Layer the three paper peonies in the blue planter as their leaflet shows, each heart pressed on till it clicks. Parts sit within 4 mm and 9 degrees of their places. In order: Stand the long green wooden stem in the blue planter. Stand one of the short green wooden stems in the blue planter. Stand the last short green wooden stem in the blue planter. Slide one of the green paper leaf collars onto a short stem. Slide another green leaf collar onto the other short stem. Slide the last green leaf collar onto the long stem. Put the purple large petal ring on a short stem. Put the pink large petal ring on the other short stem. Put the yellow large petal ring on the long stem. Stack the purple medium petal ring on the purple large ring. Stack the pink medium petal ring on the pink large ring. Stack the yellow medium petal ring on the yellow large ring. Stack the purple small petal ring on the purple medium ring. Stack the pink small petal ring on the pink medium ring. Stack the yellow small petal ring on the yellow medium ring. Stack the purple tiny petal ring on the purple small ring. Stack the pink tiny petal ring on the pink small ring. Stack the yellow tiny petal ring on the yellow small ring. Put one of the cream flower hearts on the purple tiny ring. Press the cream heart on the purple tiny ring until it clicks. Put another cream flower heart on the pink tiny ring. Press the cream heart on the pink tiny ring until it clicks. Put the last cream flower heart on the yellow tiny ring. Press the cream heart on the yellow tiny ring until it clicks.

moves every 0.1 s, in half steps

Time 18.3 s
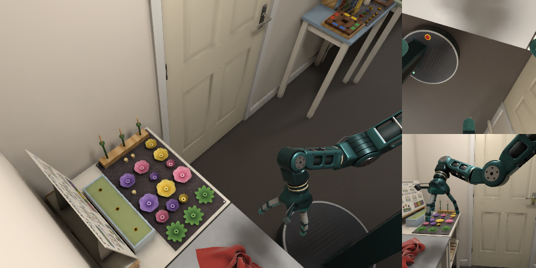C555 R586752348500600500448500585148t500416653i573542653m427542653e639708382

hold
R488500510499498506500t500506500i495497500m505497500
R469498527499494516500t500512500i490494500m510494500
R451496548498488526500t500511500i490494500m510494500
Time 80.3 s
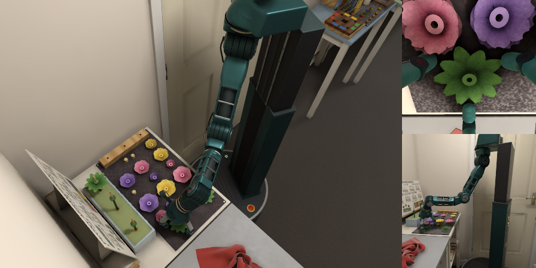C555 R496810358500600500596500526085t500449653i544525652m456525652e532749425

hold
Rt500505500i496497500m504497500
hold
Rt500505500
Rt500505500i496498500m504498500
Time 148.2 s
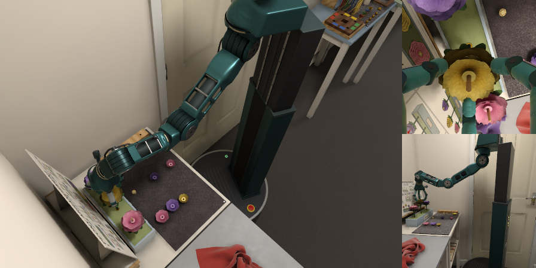C555 R436761366499600500600501491059t500463652i533519652m467519653e496720411

Rt500498500i502501500m498501500
Rt500494500i505503500m495503500
Rt500494500i506503500m494503500
Rt500495500
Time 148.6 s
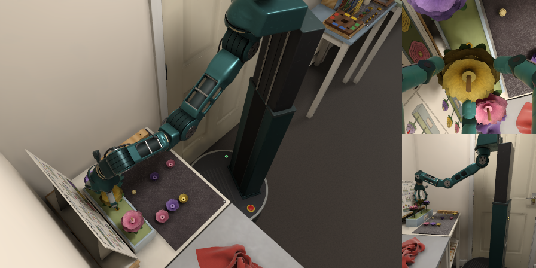C555 R436761365499600500600501491069t500457652i537521652m463522653e496720411

hold
hold
Rt500499500
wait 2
R507474505500498500500t500505500i496498500m504497500
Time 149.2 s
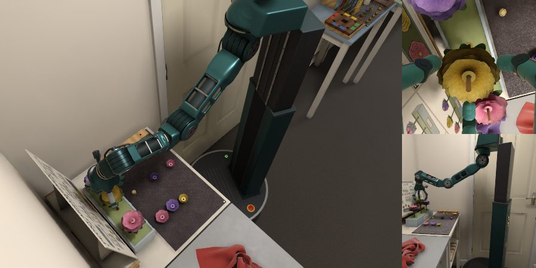C555 R436760366499600500600501491074t500455652i539523652m461523653e496720411

R517452517500496500500
R541458542500492500500t500505500i496498500m504497500
R566482564500490498500t500504500i496498500m504497500
R580512563500490498500m504498499
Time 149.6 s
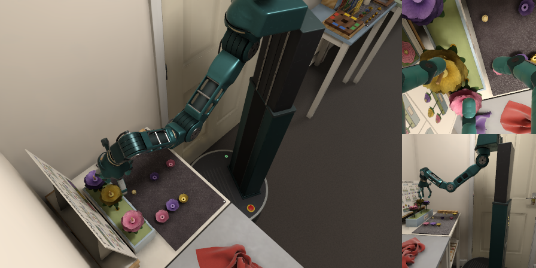C555 R446753375499600499600501497062t500461652i534520652m466520653e501728415

R585540547502490498500t500506499i492495498m508495498
R583564527502488498500t500501500i499499500m501499500
R579578512502488498500t500504499i495497499m505497499
R575584501500490498500t500498501i502501501m497502501
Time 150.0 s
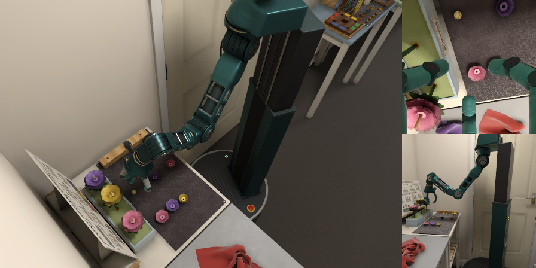C555 R463767380499600500600501505052t500465652i530517652m471517651e514743425

R572586494500490498500
R570588492500490498500m497502501
R569588490500490498500
R566588485500490500500
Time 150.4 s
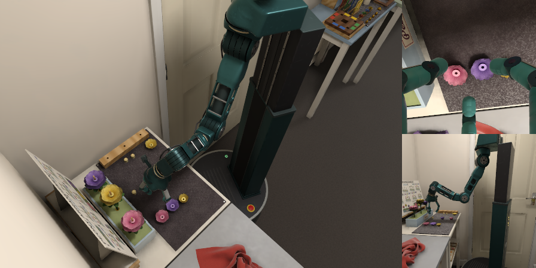C555 R478786378500600501599500512058t500463653i532518652m468519652e525750432

R562586484500490500500
R553578487500490500500
R538560490
R521534496498496500500
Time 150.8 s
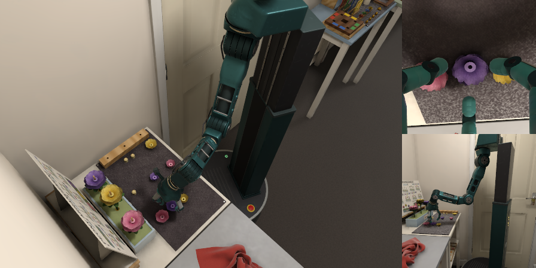C555 R488800375500600501598500518058t500463653i532518652m468519652e532753437

hold
hold
hold
R498514500500502498500
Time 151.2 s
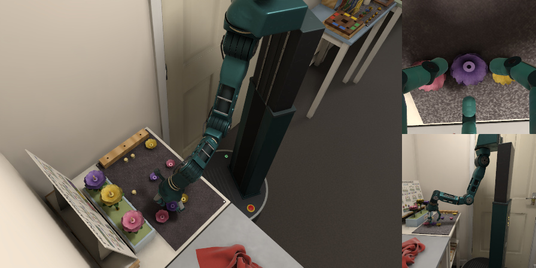C555 R488801375500600500598500519058t500463653i532518652m468519652e533754438

R498528500
R498532500
R500526500
R500516500
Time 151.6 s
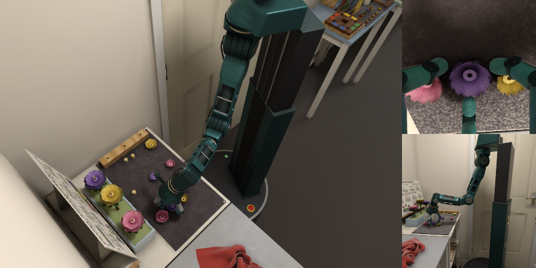C555 R488807375501600500598499518058t500463653i532518652m468519652e532754438

hold
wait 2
Rt500506500i496498500m504498500
hold
Rt500506500i496498500m504498500
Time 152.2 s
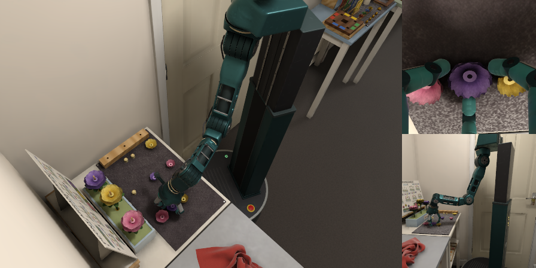C555 R488807375501600500598499518051t500467653i529517652m470517652e532754438

Rt500505500i496498500m504498500
Ri496498500m504498500
Rt500503499i497498499m503498499
Rt500506497i493496497m507496497
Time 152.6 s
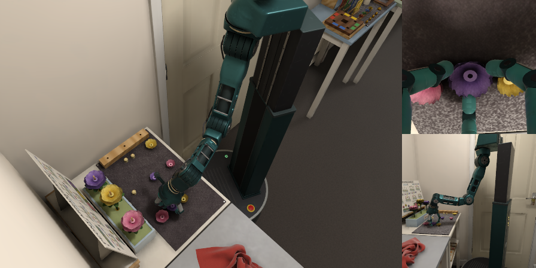C555 R488807375500600500598499518046t500470653i527516653m473516653e532754438

Rt500508497i490494496m510494496
R496488501500502500500m509495497
R485466504
R464448510500504500500
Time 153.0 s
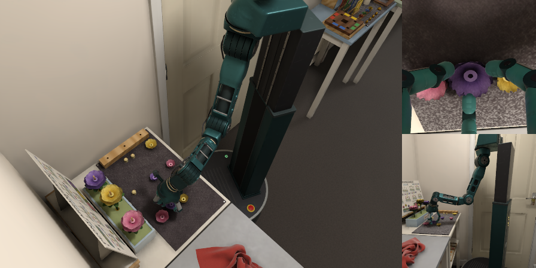C555 R486803375500600500599500517044t500472652i527516652m474515652e532754437

R438440520500506500500t500506498
R420438527500508500500
R414438528500510500500
R412438525500510500500
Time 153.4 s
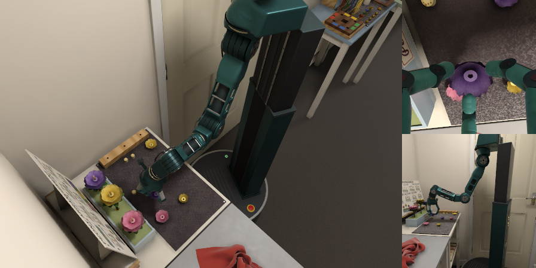C555 R469790381501600500599499511044t500471652i527516652m474515652e525751435

R412438525500508500500
R414438526502508500500
R412438525502510500500
R411438523500510502500
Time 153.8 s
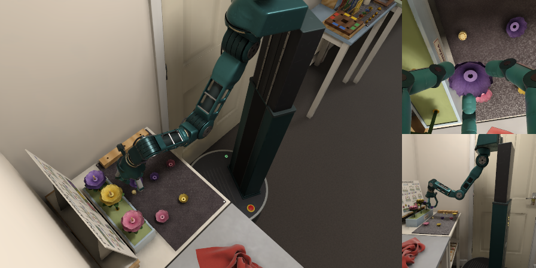C555 R450777386501600500600499504044t500471652i527516652m474515652e512745431

R411440523500508502500
R411440521500508500500
R409440519500510500500
R409444509500510502500
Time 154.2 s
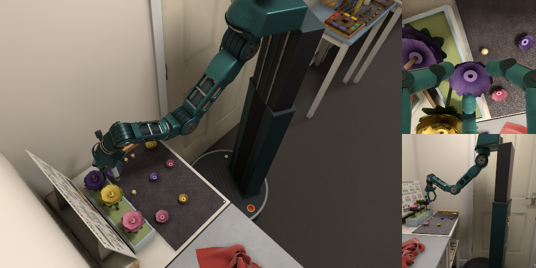C555 R431764391501600500600499497044t500471652i527516652m474515652e498735427

R410452494500508502500
R420470480500508502500
R441496467500506500500
R465510468500504502500
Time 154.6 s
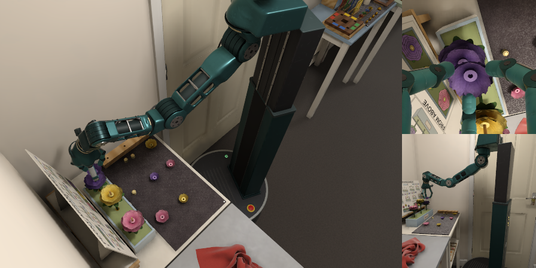C555 R417759387501600500600499493044t500471652i527516652m474515652e486719422

R487508481500502502500
hold
hold
hold
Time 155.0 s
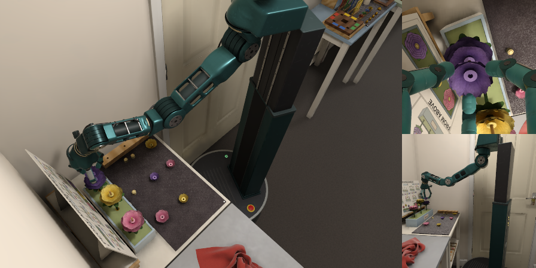C555 R415760385501600500600499492044t500471652i527516652m474515652e485717421

R500504500m509497497
R498508500m509497497
R498510500m509497497
R500510500m509497497
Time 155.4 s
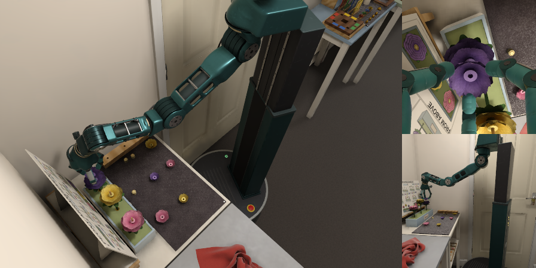C555 R415762385501600500600499492044t500471652i527516652m474515652e485717421

Rm509497497
Rm509497497
R500500500m509497497
Rm509497497
R500502500m509497497
R500512500m509497497
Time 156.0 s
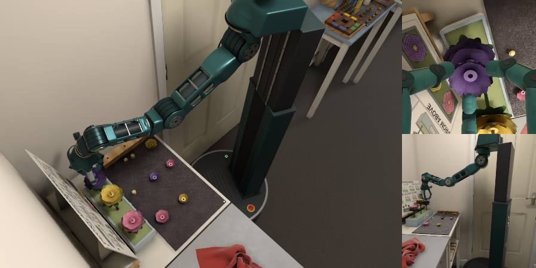C555 R415763385500600500600500492044t500471652i527516652m474515652e485717421

R500524500m509497497
R500528500m509497497
R500524500m509497497
R500514500m509497497
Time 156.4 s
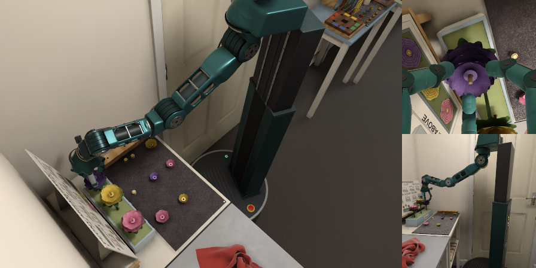C555 R415768385501600500600499492044t500471652i527516652m474515652e485718422

Ri490494496m509497497
Rm509497497
Rm509497497
Rt500504498i493496497m507498498
Rt500501499i498498499m502499499
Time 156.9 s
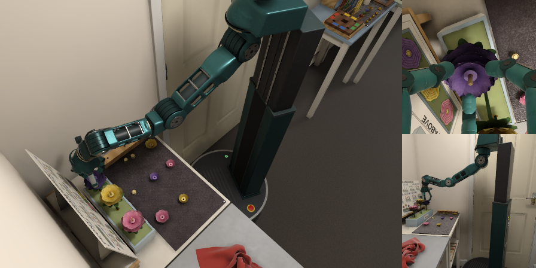C555 R415768385500600500600500492044t500471652i527515652m474515652e486718422

Rt500499500i501500500m499500500
Ri501501500m499501500
Rt500498500i502501500m499501500
Rt500498500i502501500m498501500
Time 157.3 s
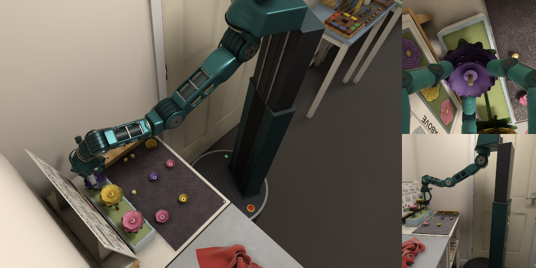C555 R415768385500600500600500492047t500470652i528516652m472516652e486718422

Rt500497500i503502500m497502500
Rt500496500i502501500m498501500
hold
Rm499500500
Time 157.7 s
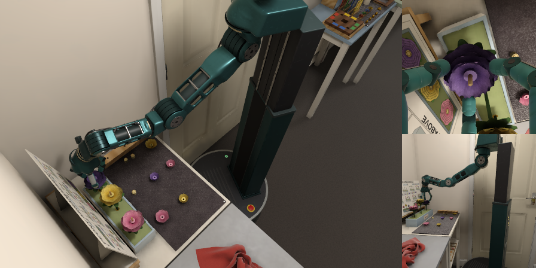C555 R415768385501600500600499492054t500465652i531518652m470517652e486718422

hold
Rt500499500
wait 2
R507476507t500499500i501501500m498501500
R515454517
R538458539500498500500
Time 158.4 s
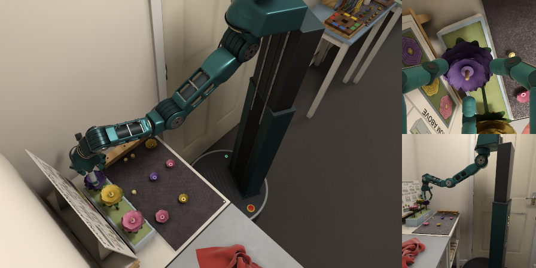C555 R416764386500600500600500492057t500463652i532518652m468518652e486720423

R561478559
R583506551502498500500
R591528526502496498500
R592548494
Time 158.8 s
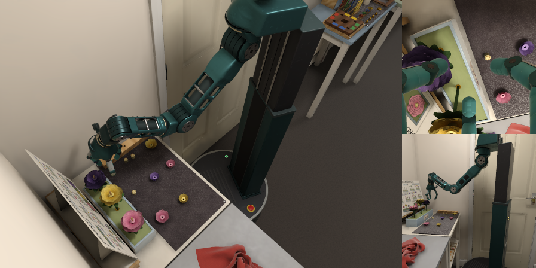C555 R430762395499600500600501493058t500463652i532519652m467519652e497735429

R589558469500496498500
R583560456
R578560451
R574560446500496500500
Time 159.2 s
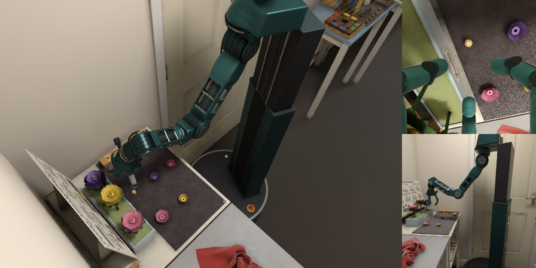C555 R450775387500600500600500496058t500463652i532519652m467519652e510744430

R574562446
R573562444500496498500
R571562441
R569560439500498500500
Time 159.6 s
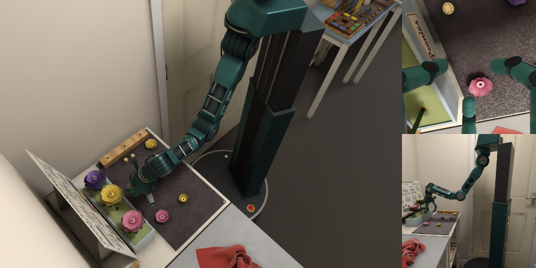C555 R465789375500600500600500498058t500463652i532519652m467519652e519746427

R567558441500496500500
R556552449
R541544461
R524526478
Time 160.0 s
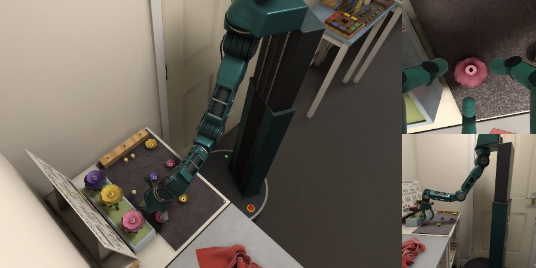C555 R477800364500600501600500500058t500463652i532519652m467519652e524745423

hold
hold
hold
R500514502498498500500
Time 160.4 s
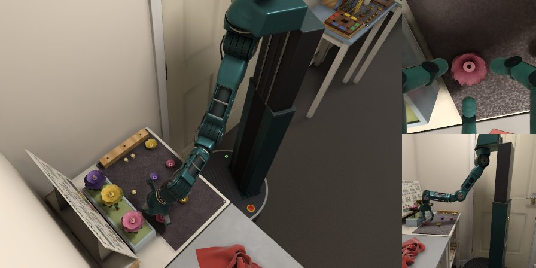C555 R478801363500600500600500500058t500463652i532519652m467519652e524745422

R500528502
R500532502
R498526500500500502500
R498516500
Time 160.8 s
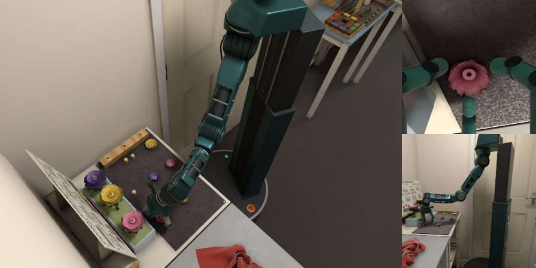C555 R478807363500600500600500501058t500463652i532519652m467519652e525746423

hold
hold
hold
Rt500504500i496498500m504498500
Rm508495500
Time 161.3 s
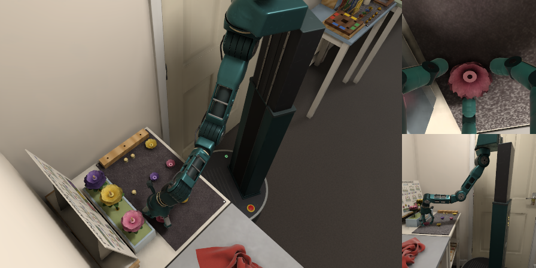C555 R478807363499600500600501501057t500464652i532518652m468519652e525746423

Rt500504500m504498500
Rt500504500i496498500m504498500
Rt500504500m503498500
Rt500501500i499500500
Rt500502499i497498499m504498499
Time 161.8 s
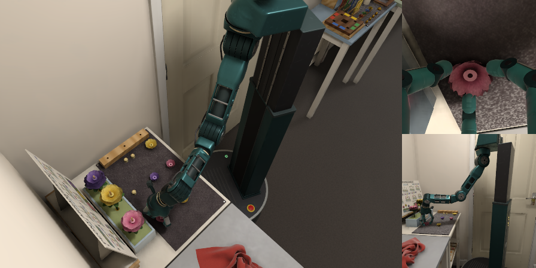C555 R478807363499600500600501501047t500468652i528516652m474515653e525746423

Rt500505498i492495497m507496497
Rt500507498i490494497m509495497
Rm508495497
R500486500
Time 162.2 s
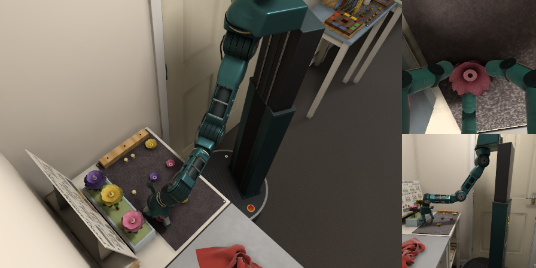C555 R478807363499600500600501501044t500470652i527516652m475515652e525746423

R500462500
R498436498500498500500
R495416495500496500500
R487404492500496500500
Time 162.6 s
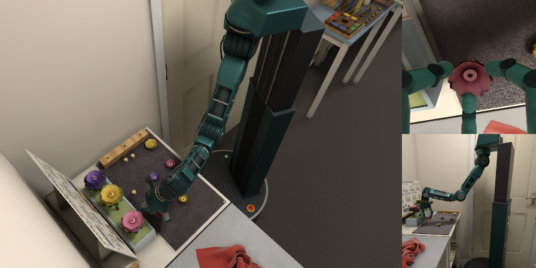C555 R477793362499600499600501503044t500470652i527516652m475515652e524745422

R482402489500496498500
R478402484500496498500
R477404480502496500500
R470406476502496500500
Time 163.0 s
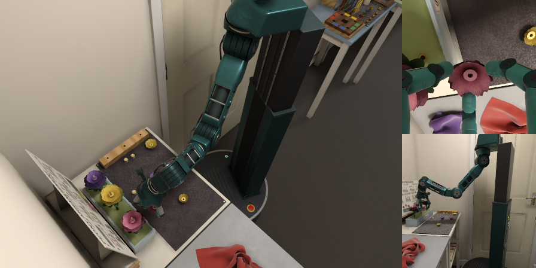C555 R473772359499600500600501506044t500470652i527516652m475515652e520739416

R462410471500496500500
R452428463500496498500
R437452453500496500500
R436480450500496500500
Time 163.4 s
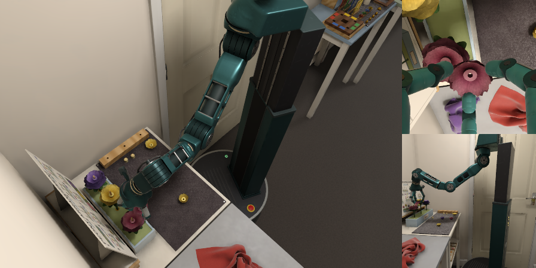C555 R463759352500600500600500508044t500470652i527516652m475515652e511727406

R446504458
R466512474
R486510489
hold
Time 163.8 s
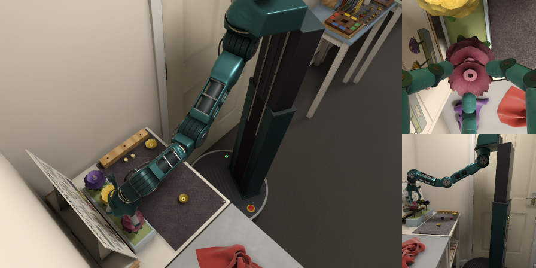C555 R455760346500600500600500509044t500470652i527516652m475515652e506718402

hold
R500500500
R500502498
R501504496
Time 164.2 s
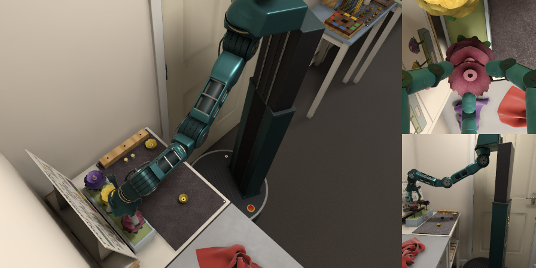C555 R455760346500600500600500509044t500470652i527516652m475515652e506718402

R501506496
R500508498
R500508500
hold
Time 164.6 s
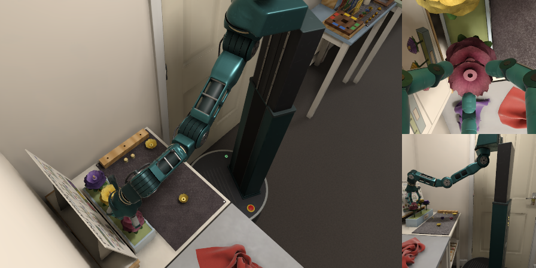C555 R455762345500600500600500509044t500470652i527516652m475515652e507718402

hold
hold
R500512500
R500524500
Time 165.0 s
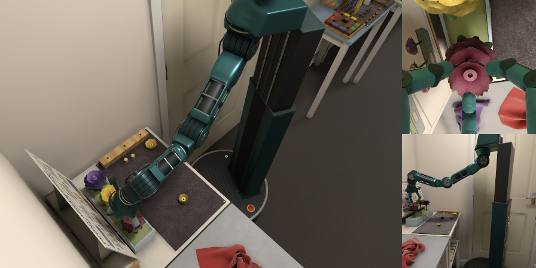C555 R455764345500600500600500509044t500470652i527516652m475515652e507718402

R500530500
R500524500
R500516500
hold
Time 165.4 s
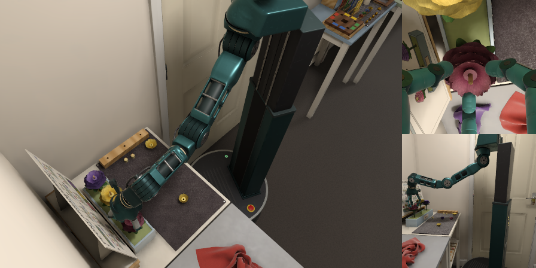C555 R455768345500600500600500509044t500470652i527516652m475515652e507719403

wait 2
R500498500i492494497m507497498
Rt500502499i496497499m503499499
Rt500499500i501500500m499500500
Rt500499500
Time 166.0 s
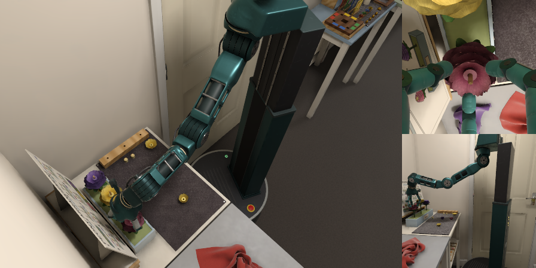C555 R455768345500600500600500509046t500469652i527516652m474515652e507719403

Rt500498500i502501500m499501500
Rt500498500i502501500m498501500
Rt500497500i502501500m497501500
Rm497502500
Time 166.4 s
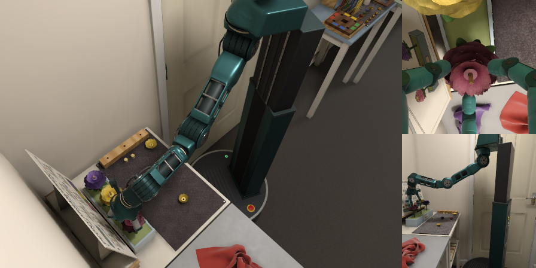C555 R455768345500600500600500509050t500467652i530517652m472516652e507719403

Rt500498500
Rm498501500
hold
Ri501500500
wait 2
R508480510t500498500i501501500m498501500
